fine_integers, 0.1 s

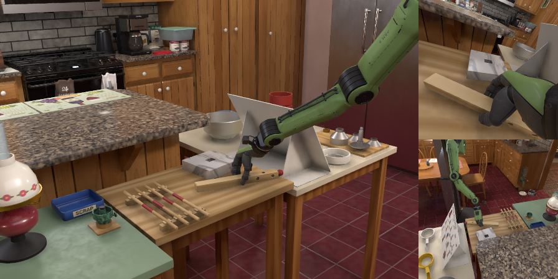R 405 -593 19, 26 3 -97, 7 -100 -1, 38, tips 15 19 124, 24 72 125, 6 72 125, -10 40 66. Base. Camera 821 654 602, -23 -92 -32, -97 25 -3
40457,-59341,1865,-30963,-1115,-4059,3801,1533,1881,12440,2391,7167,12548,593,7197,12544,-999,4049,6643,0,0,0

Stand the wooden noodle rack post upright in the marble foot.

40418,-59356,1887,-30967,-1113,-4051,2993,1533,2281,12440,2391,6665,12548,593,6696,12544,-998,4049,6653,0,0,4
